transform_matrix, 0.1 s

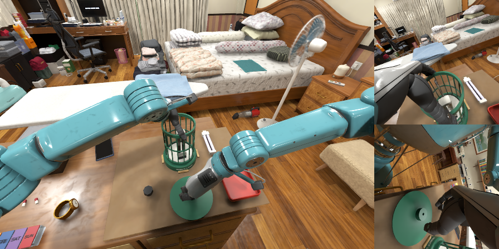R 356 -105 77, 40 12 -91, -29 96 0, 35, tips 15 13 124, 15 81 125, 7 44 70. L 528 -110 196, 2 -39 -92, -100 -4 0, 96, tips 16 19 119, 22 -109 122, 4 -107 125. Base. Head -17 42. Camera 154 -25 535, 71 -22 -67, -30 -95 0
right matrix: -0.870 -0.293 0.396 0.356 -0.268 0.956 0.120 -0.105 -0.414 -0.001 -0.910 0.077; gripper: 0.035; thumb: 0.015 0.013 0.124; index: 0.015 0.081 0.125; middle: 0.007 0.044 0.070
left matrix: 0.032 -0.999 0.015 0.528 -0.919 -0.036 -0.392 -0.110 0.392 -0.002 -0.920 0.196; gripper: 0.096; thumb: 0.016 0.019 0.119; index: 0.022 -0.109 0.122; middle: 0.004 -0.107 0.125
base: 0.000 0.000 0.000
head: -0.304 0.729

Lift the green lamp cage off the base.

right matrix: -0.870 -0.294 0.395 0.356 -0.268 0.956 0.119 -0.105 -0.413 -0.002 -0.911 0.085; gripper: 0.036; thumb: 0.015 0.012 0.124; middle: 0.007 0.044 0.073
left matrix: 0.033 -0.999 0.013 0.528 -0.919 -0.036 -0.391 -0.110 0.392 0.001 -0.920 0.195; gripper: 0.095; thumb: 0.015 -0.002 0.124; index: 0.020 -0.096 0.126; middle: 0.004 -0.101 0.126
head: -0.303 0.729
